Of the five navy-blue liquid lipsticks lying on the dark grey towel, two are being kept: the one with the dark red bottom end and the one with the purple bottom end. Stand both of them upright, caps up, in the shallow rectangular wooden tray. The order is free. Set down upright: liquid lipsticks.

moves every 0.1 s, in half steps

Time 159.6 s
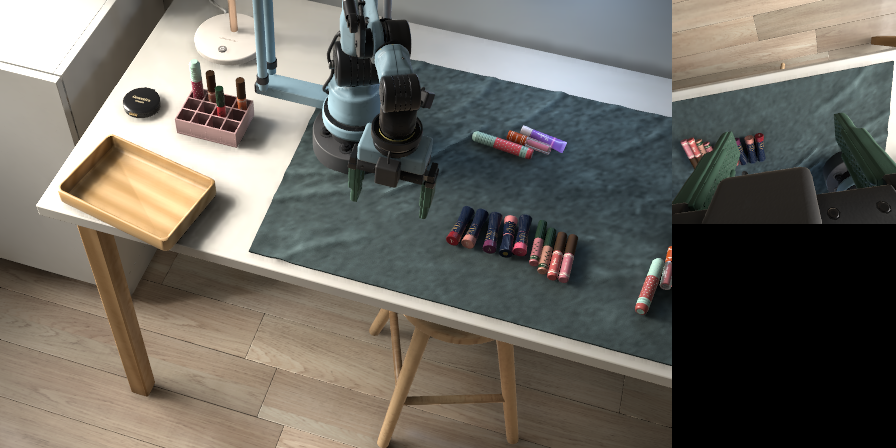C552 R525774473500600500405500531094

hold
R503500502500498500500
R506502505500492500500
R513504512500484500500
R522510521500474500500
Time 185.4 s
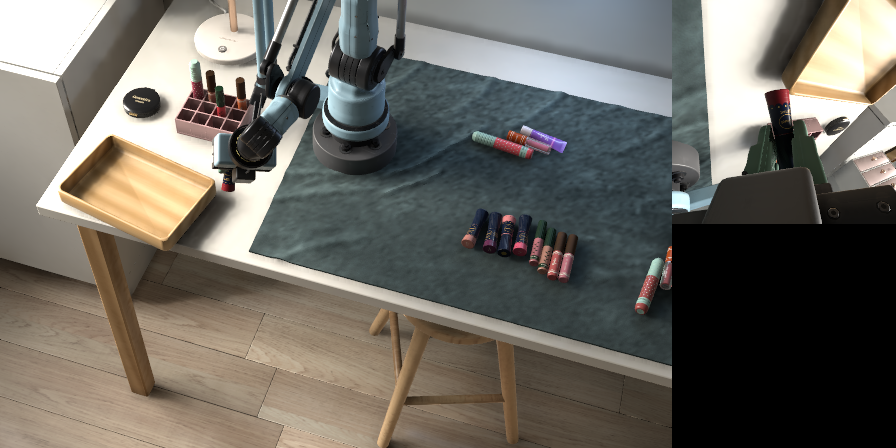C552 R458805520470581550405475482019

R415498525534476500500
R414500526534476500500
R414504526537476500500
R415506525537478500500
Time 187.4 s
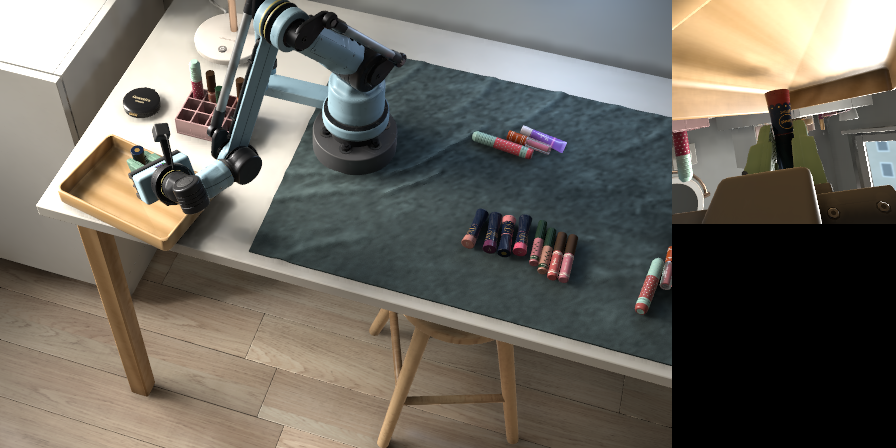C552 R418818532448546572419500441019

R498528499
R500518500
R500510500500500500521
R500504500
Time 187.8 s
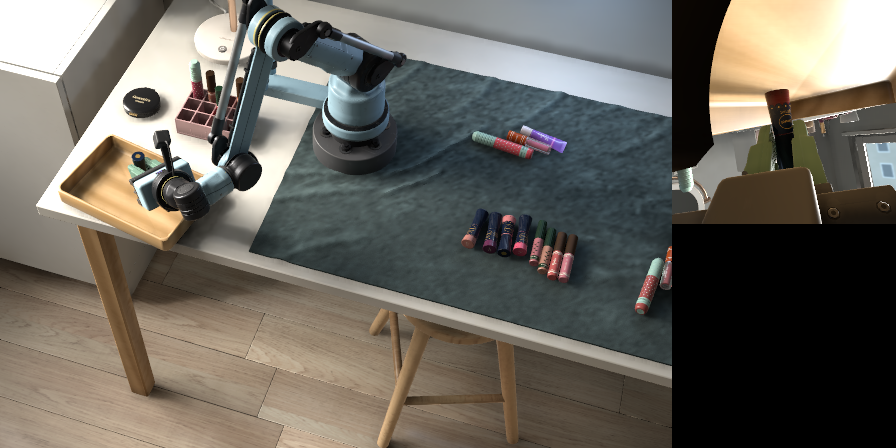C552 R418821532448546572419500441019

hold
hold
hold
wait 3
R502494497
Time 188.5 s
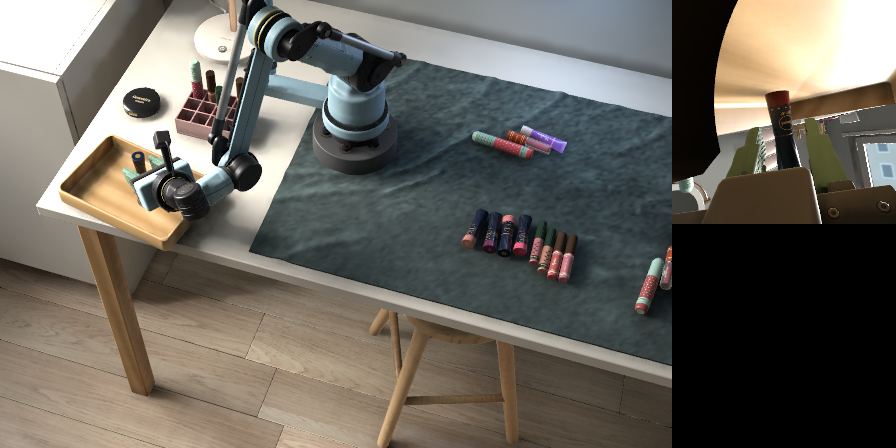C552 R418821532448546572419500441040

R506486492
R512472484
R518460476
R530446470498500499500
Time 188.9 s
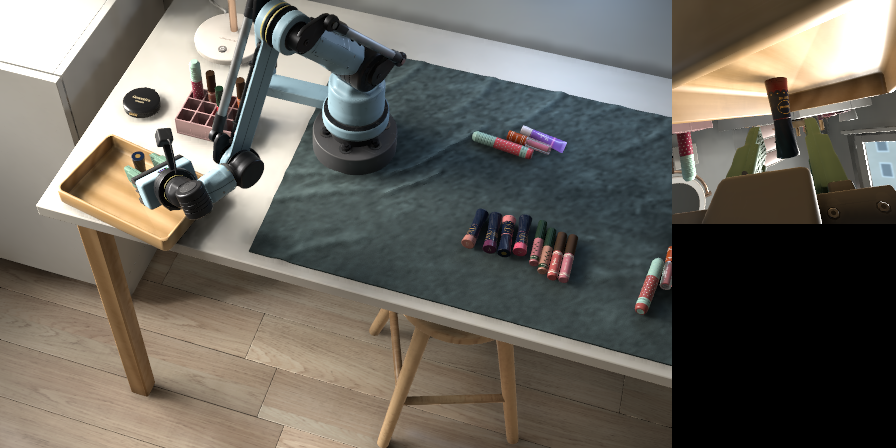C552 R420816529448546572419500441040

R544440467496498495500
R564448470493494490500
R584462472489492485500
R604476477485490479500
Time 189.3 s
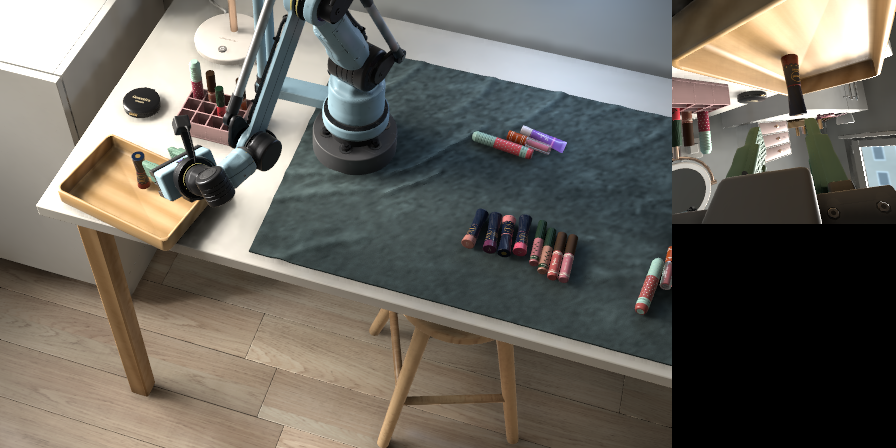C552 R432806523449553568421502439040

R616488480483488475500
R623498484483486473500
R626502483481486471500
R625504482481486471500
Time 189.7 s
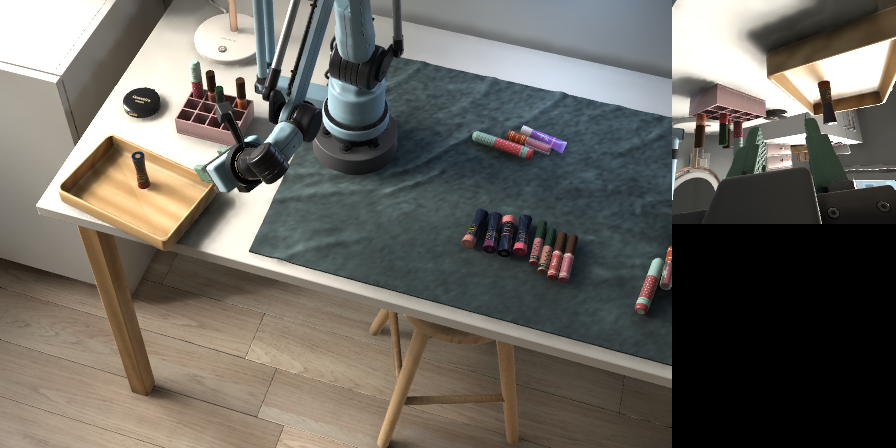C552 R455805519453568556428507431040

R625504482481486471500
R627506481481486471500
R627508481481486471540
R627508481481486471540
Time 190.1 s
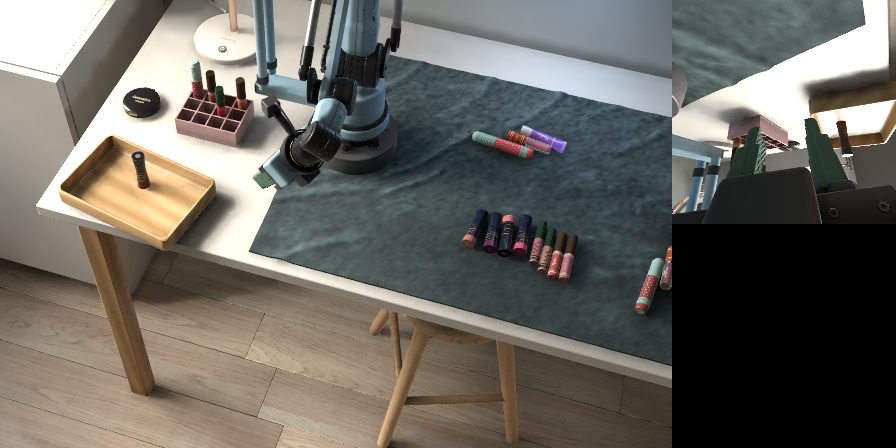C552 R480805515462582542437510423040

R627508481481486471540
R629510480481486471540
R629510480481486471537
R631512479480486470500
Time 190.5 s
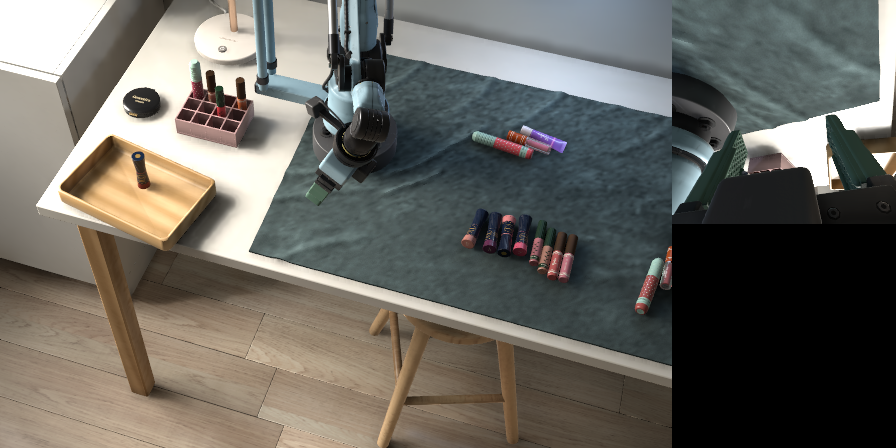C552 R505807512474592528447511416080

R630512481481486469500
R629512480482486470500
R631512479482486470500
R631512479481486471500
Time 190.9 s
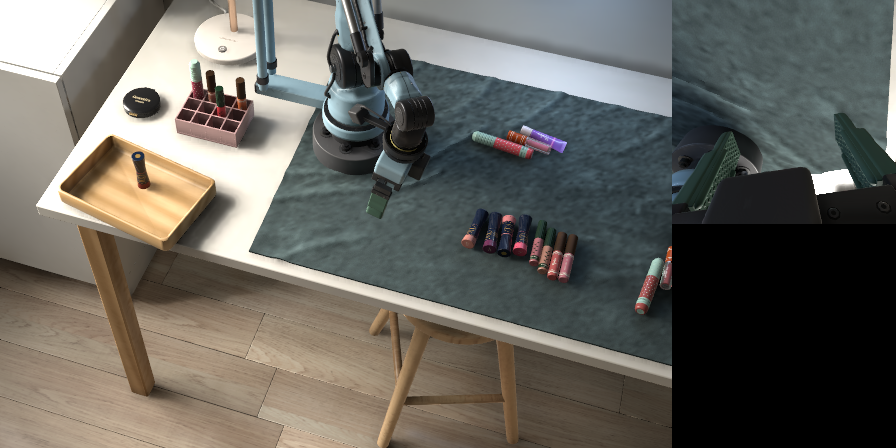C552 R530809508490598515458509410094

R631514479480486470500
R631516479480486470500
R626520480481488471500
R617522482483488473500
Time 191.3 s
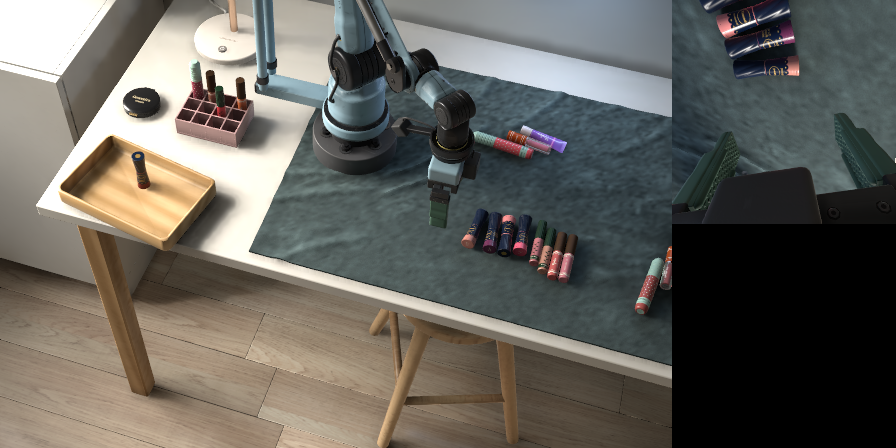C552 R555812505507600502468504405094

R603524484486490475500
R573520489490492483500
R548516493494494488500
R521510495
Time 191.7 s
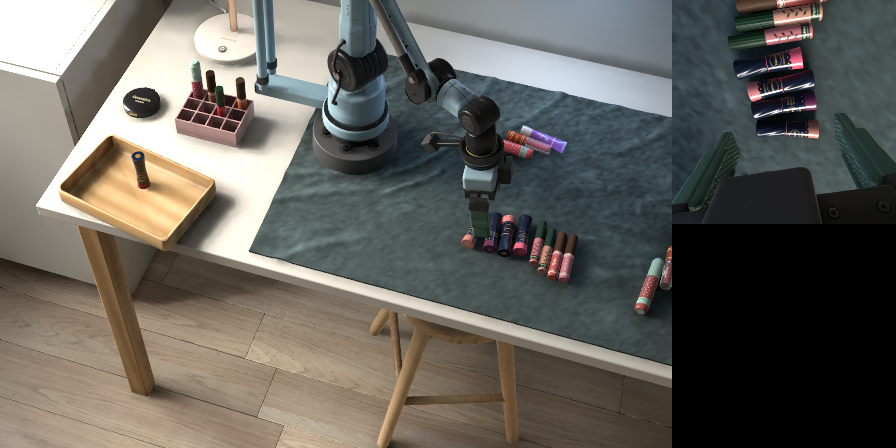C552 R570816503519598496474501403094

hold
R501500498
hold
hold
R501512498
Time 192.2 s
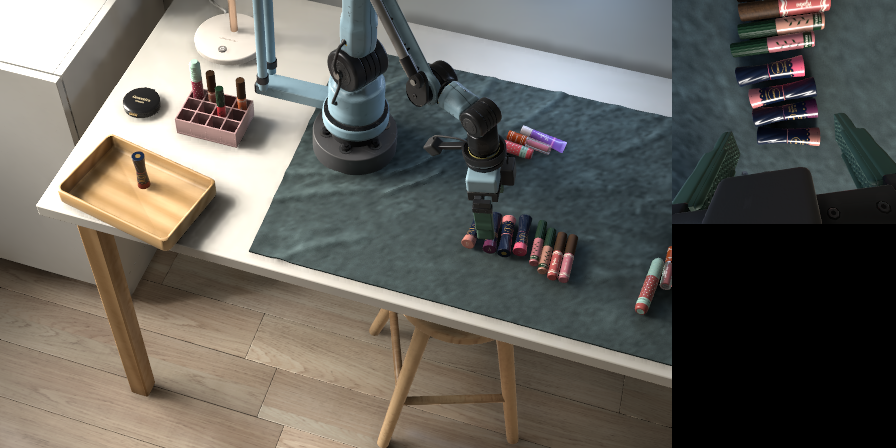C552 R571817503520598495475500403094

R501526498
R501542498500502500500
R503552500
R504550498
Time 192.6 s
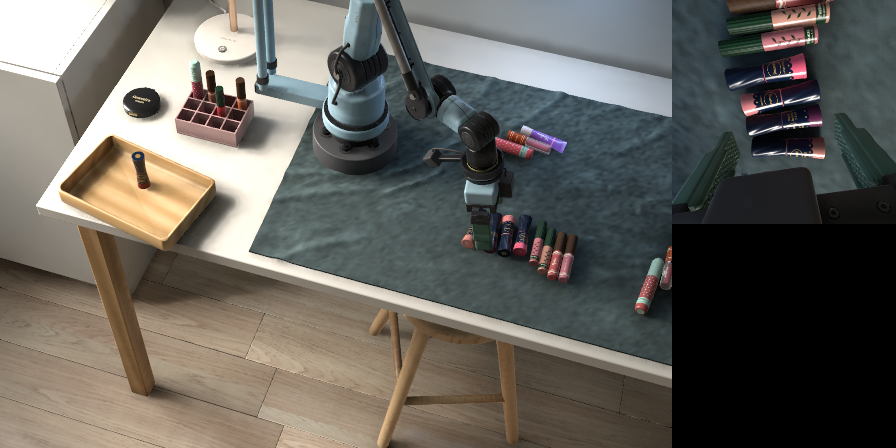C552 R572825502520598495474500403094

R506542499
R504526498
R503516500
hold
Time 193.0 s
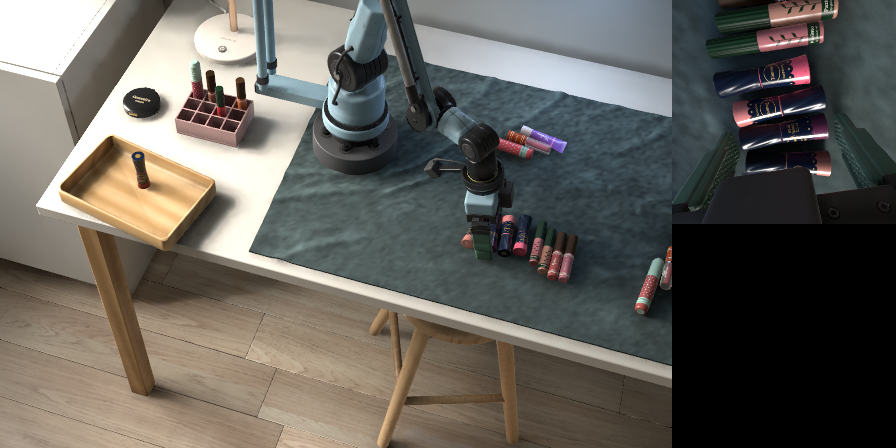C552 R573830502520598495474500403094

hold
hold
R500500500500500500497
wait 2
R500500500500500500497
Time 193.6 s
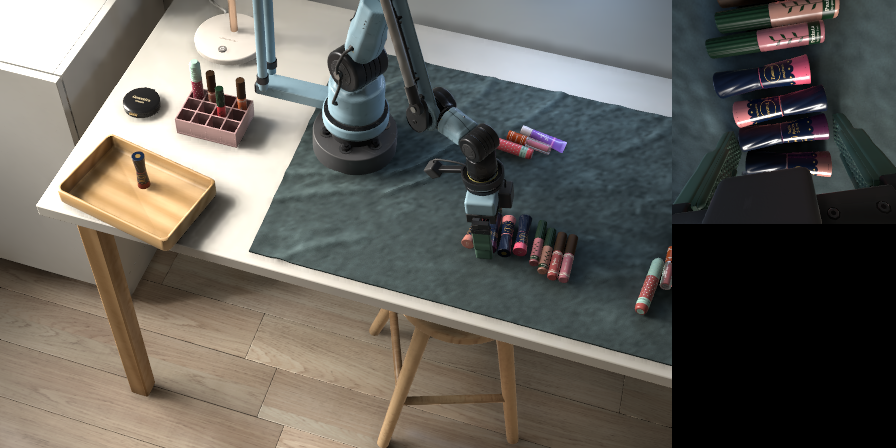C552 R573830502520598495474500403091

R500500500500500500497
R500500500500500500497
R500500500500500500497
R500500500500500500497
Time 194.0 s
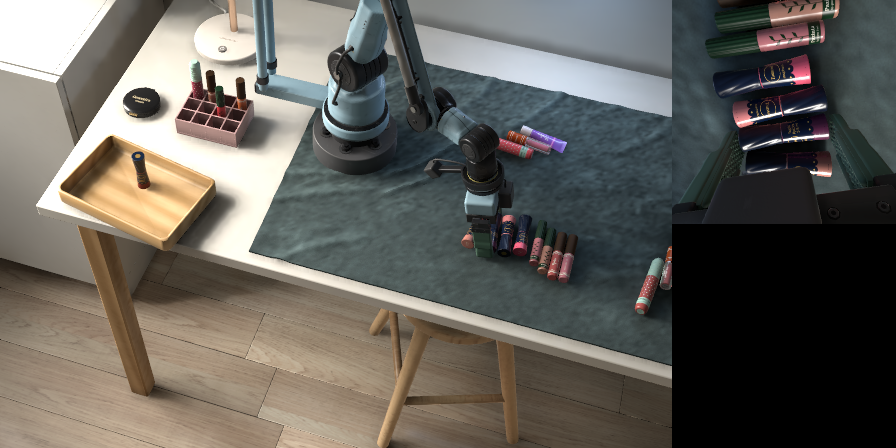C552 R573830502520598495474500403085

R500500500500500500497
R500500500500500500497
R500500500500500500497
R500500500500500500497
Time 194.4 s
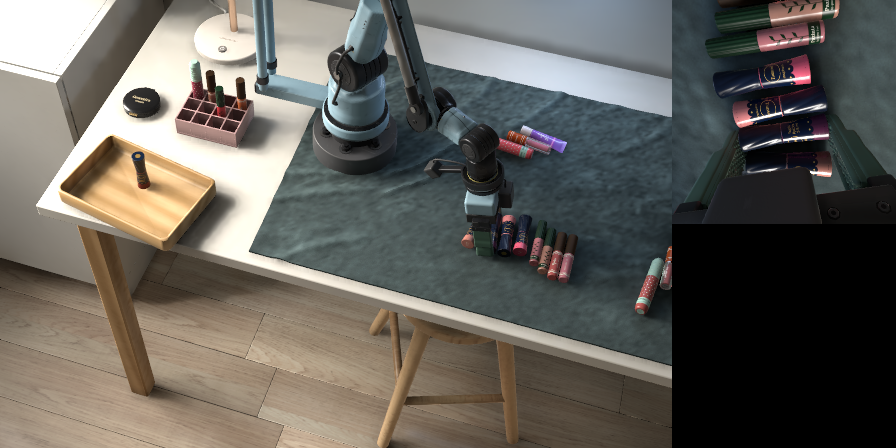C552 R573830502520598495474500403079

R500500500500500500497
R500500500500500500497
hold
R500500500500500500497
R500500500500500500497
hold
R500500500500500500497
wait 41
R500490500
R498478499
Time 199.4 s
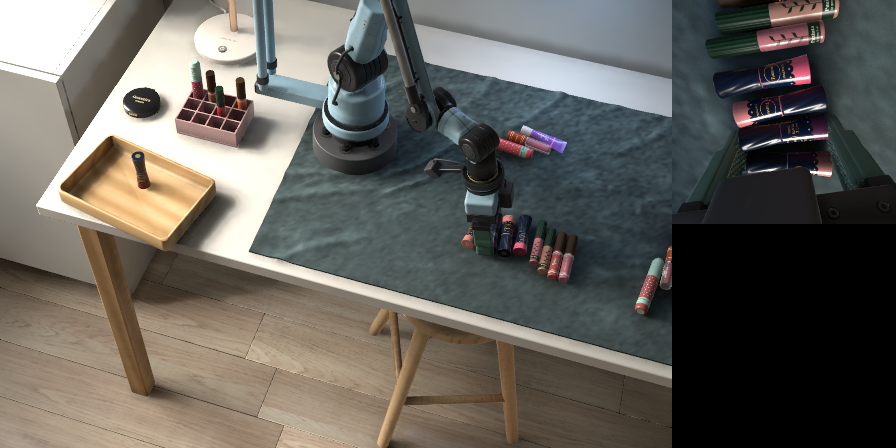C552 R573830502520598495474500403076

R490462497499504502500
R478454494500510503500
R458460487504520505500
R437476481506528509500
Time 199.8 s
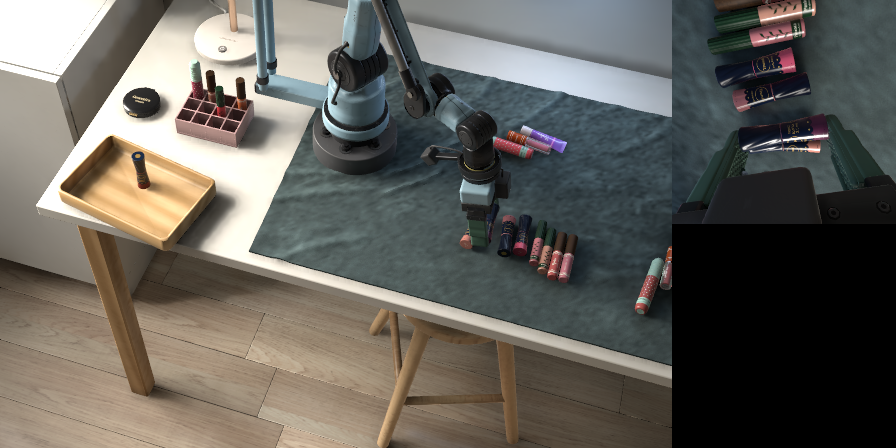C552 R568822501518598495468501405076

R420492477507534510500
R414502475506536512500
R411510472506536512500
R410516474508536513500
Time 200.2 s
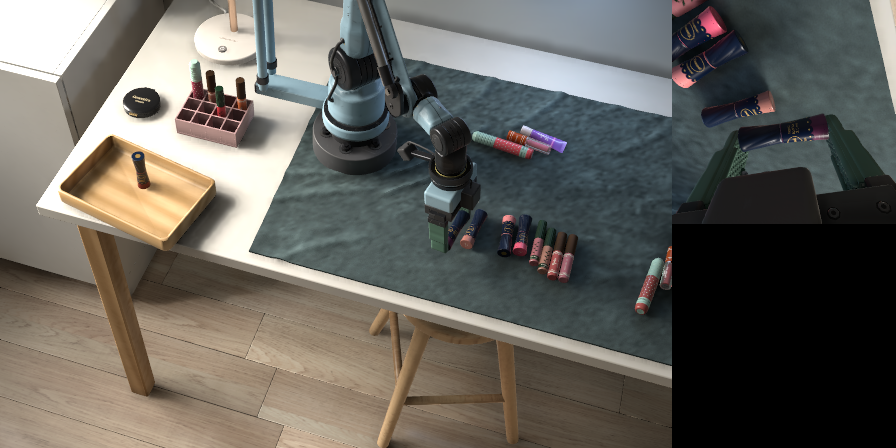C552 R552822496510599496446502416076

R413522474508536513500
R419528478506534512500
R437532481505528511500
R457532488502518507500
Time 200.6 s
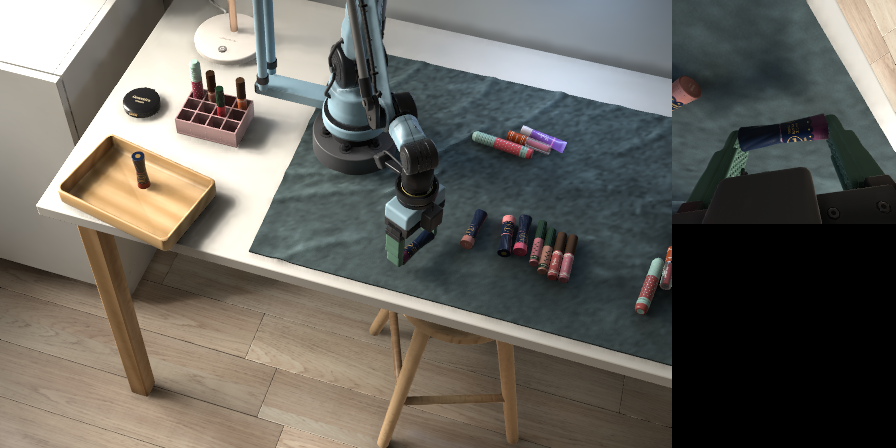C552 R537827491502600499428501430076

R478524494502510504500
R491514499500504503518
hold
hold
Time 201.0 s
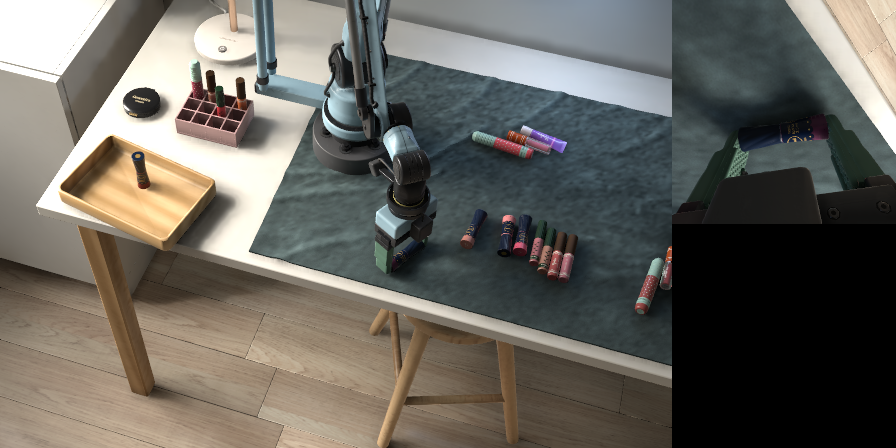C552 R534830491500600500425500434077

hold
hold
hold
hold
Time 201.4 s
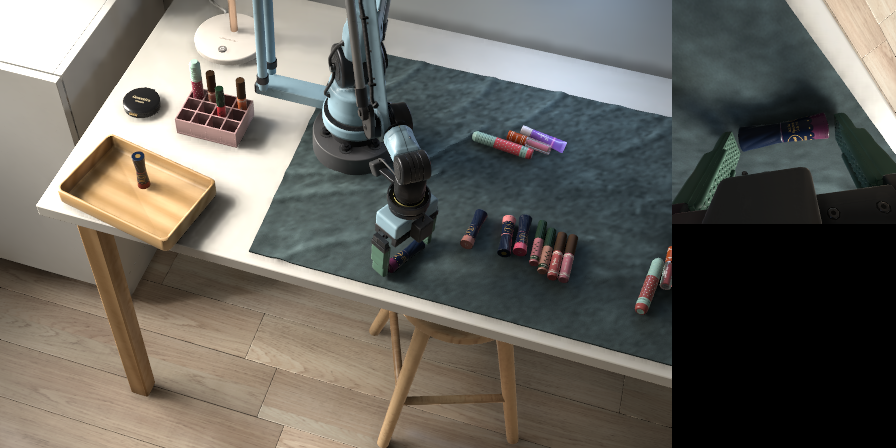C552 R534830491500600500425500433094

hold
R500500500501524498500
R500500500500552500500
R500500500500580500500
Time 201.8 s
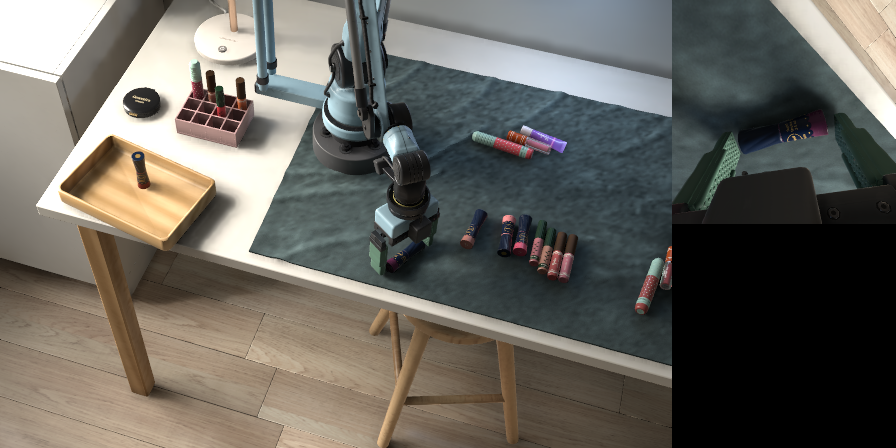C552 R534830491500600500416500446094

R500500500500598500500
R500500500500610500500
R500500500500614500500
R501500498497612500500
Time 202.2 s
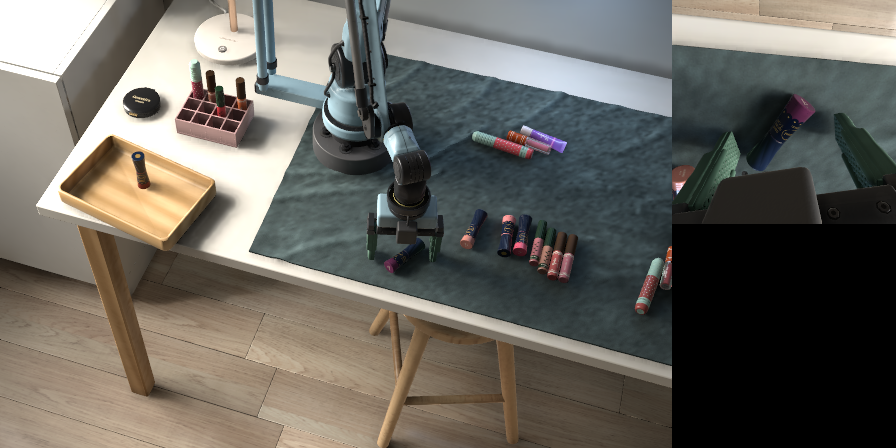C552 R534830491500600500401500514094

R500500497493606502496
R498500499492590504500
R498500499491572506500
R501498498487542511500
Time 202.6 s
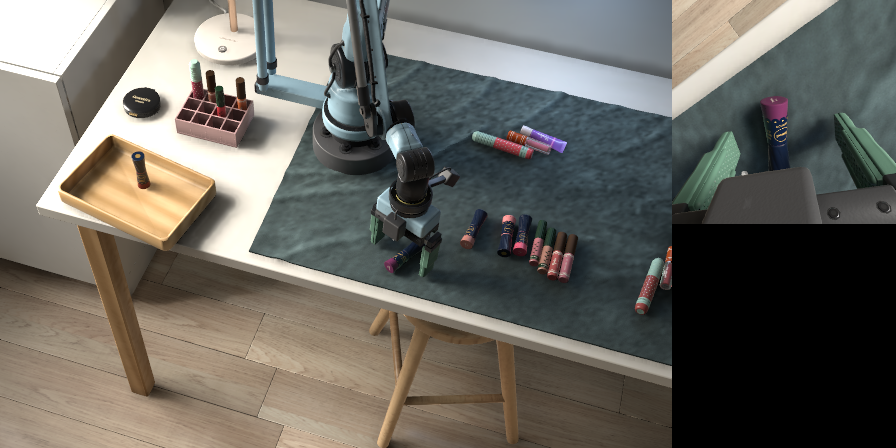C552 R534830490496600496428500569092

R504498501483518517496
R506496502482504521496
R506496502481500523496
R507498500478498524496
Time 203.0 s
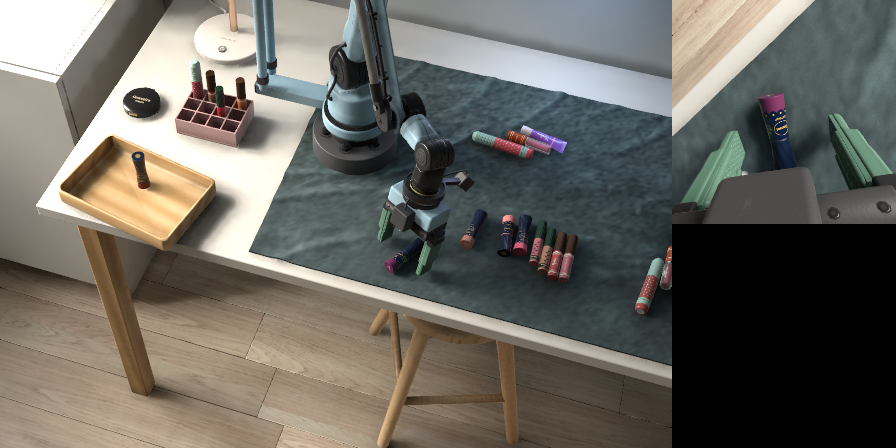C552 R534829490483597485434500575084

R507500500478498524496
R507502500479500522496
R507502500483500520496
R504502501489500512496
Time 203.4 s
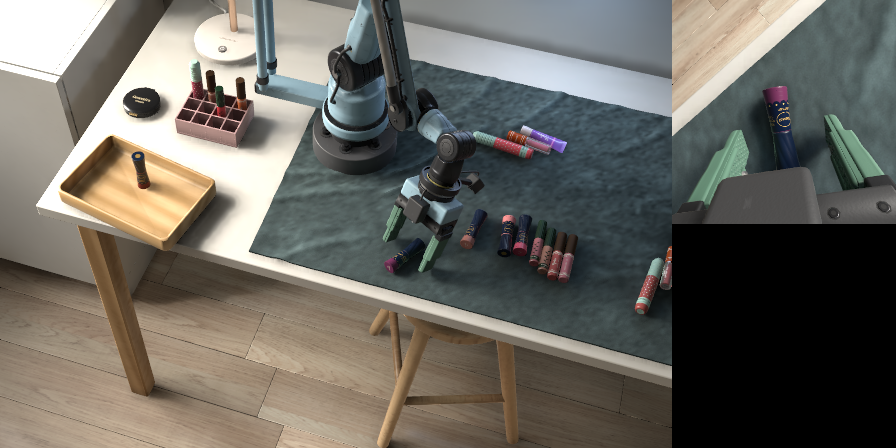C552 R536830490469590471433501575076

R502500501495500506496
R500500500499500502496
R500500500500500500496
R500500500501500498496
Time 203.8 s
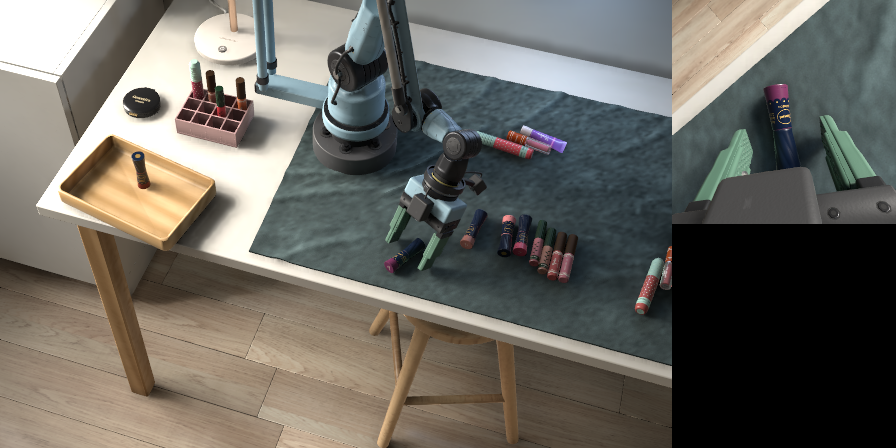C552 R536830491466589469433500575068

R500500500501500498496
R500500500500500500496
R500500500500500500496
R500500500500500500496
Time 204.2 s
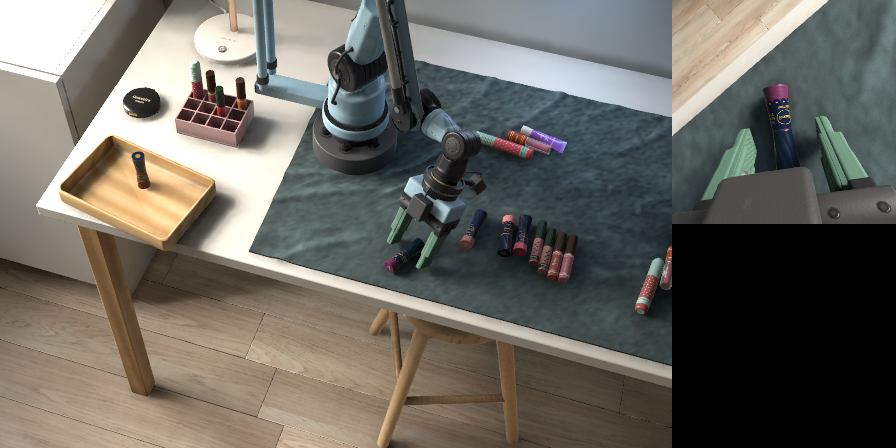C552 R536830491466589469434501575060

R500500500500500500496
R500500500500500500496
R500500500500500500496
R500500500500500500496
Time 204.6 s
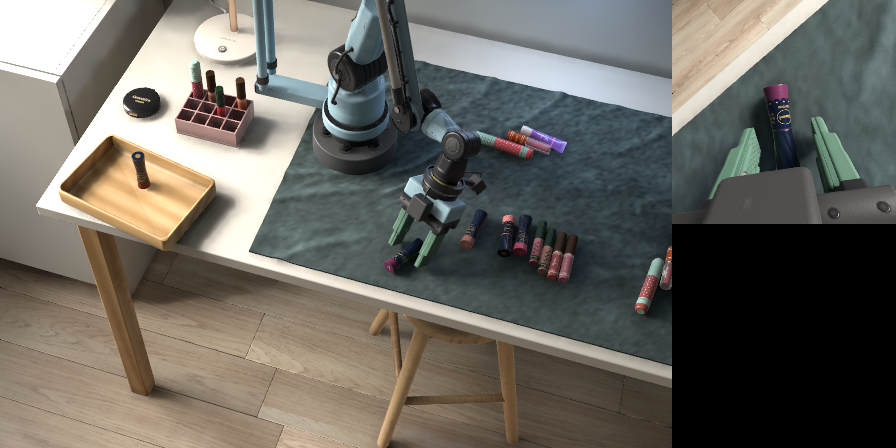C552 R536830491466589469434501575052

R500500500500500500496
R500500500500500500496
R500500500500500500496
R500500500500500500496
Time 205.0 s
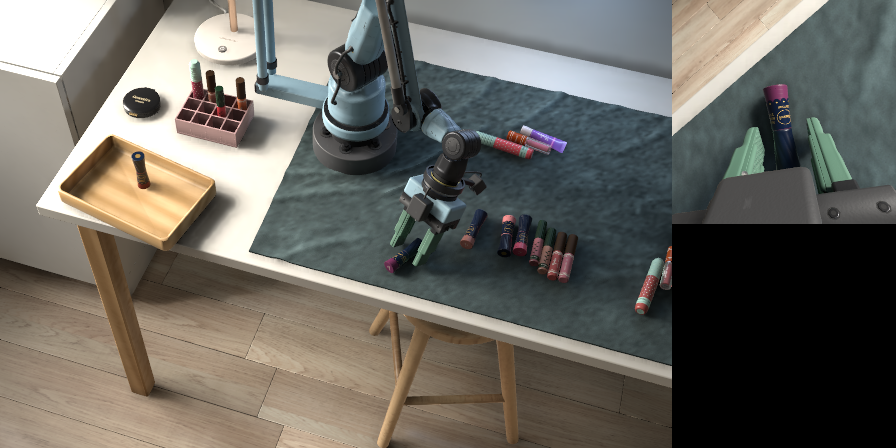C552 R536830491466589469434501575044

R500500500500500500496
R500500500500500500496
R500500500500500500496
R500500500500500500496
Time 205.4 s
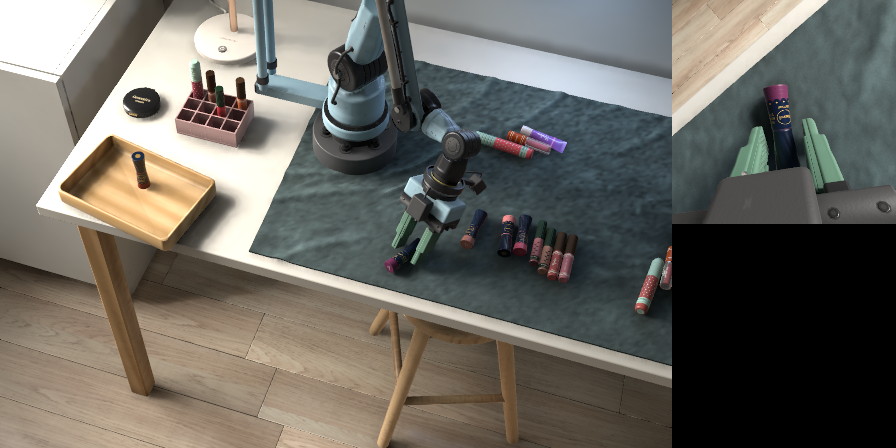C552 R536830491466589469434501575036

R500500500500500500496
R500500500500500500496
R500500500500500500496
R500500500500500500496
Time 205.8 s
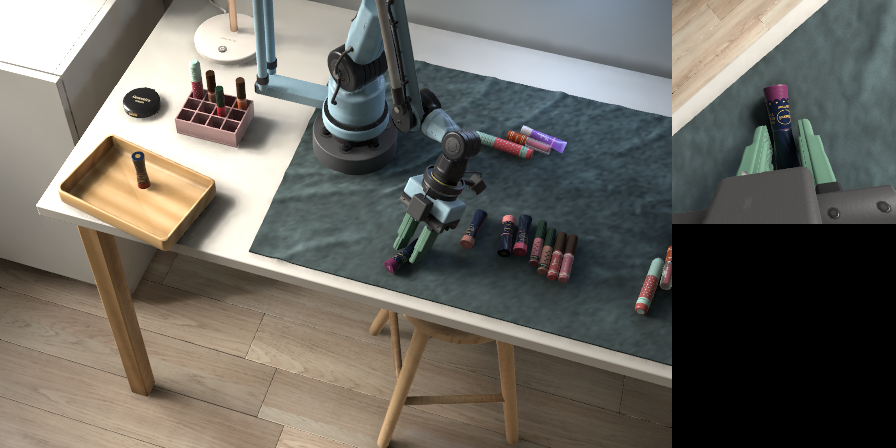C552 R536830491466589469434501575028

R500500500500500500496
R500500500500500500496
R500500500500500500496
R500500500500500500496
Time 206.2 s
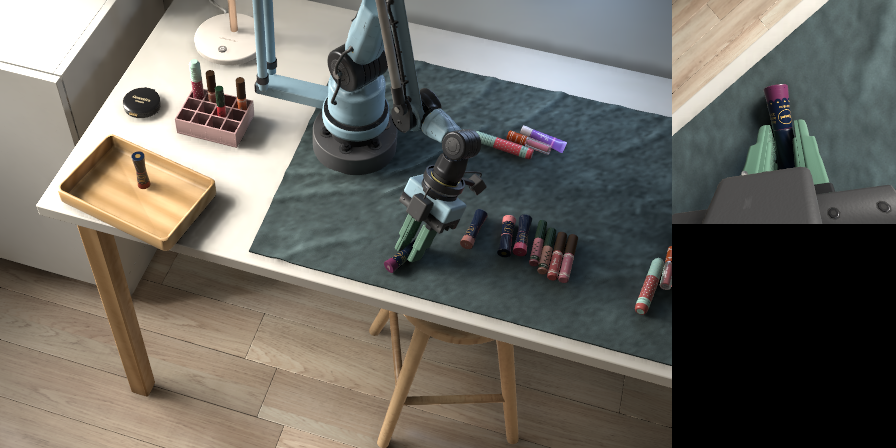C552 R536830491466589469434501575021

R500500500500500500496
hold
R500500500500500500496
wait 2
R497494500502500501500
R493484502502498504500
R480470503506494509500
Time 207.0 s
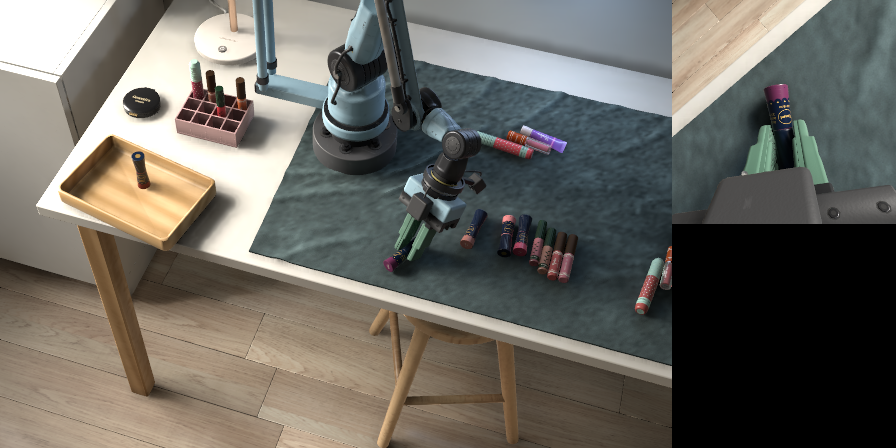C552 R536828491466589470433499574020

R466458505509490514500
R447452508516486519500
R432452512518484523500
R426460513521482525500
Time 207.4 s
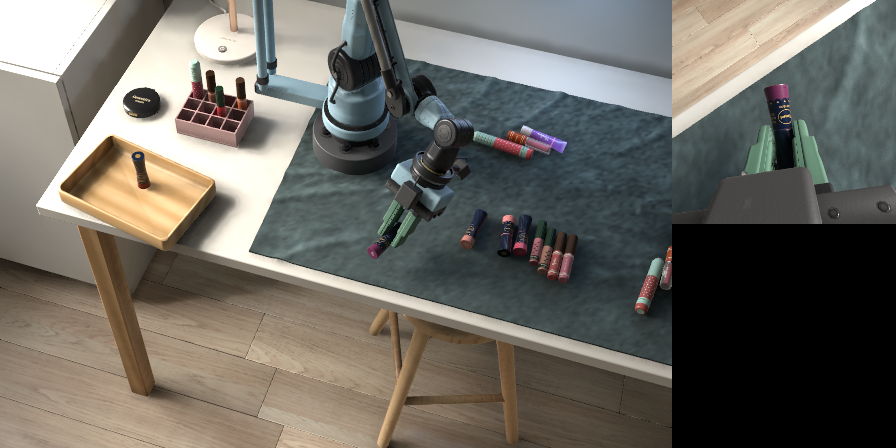C552 R526820492458587475428485568020

R425466515524482528500
R425472515528482526500
R425474515530484524500
R427476516532484521500
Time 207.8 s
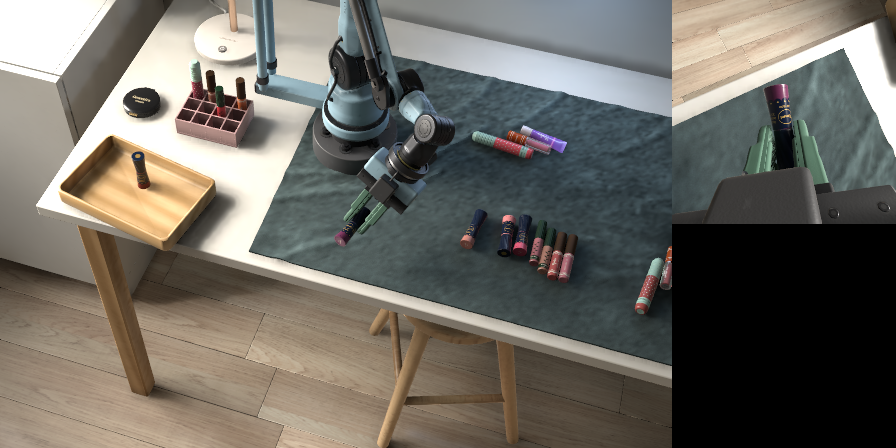C552 R510813495445582486425458551020

R428478514532484521500
R428480514534486518500
R428482514535486516500
R429482515537488514500
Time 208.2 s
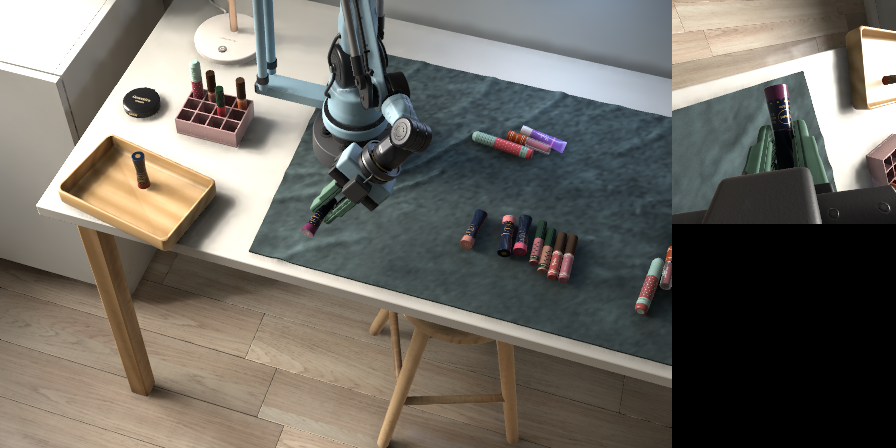C552 R497810498438578498426442535020

R431484517538488513500
R432486515537488510500
R432488515540490507500
R432488515539490504500
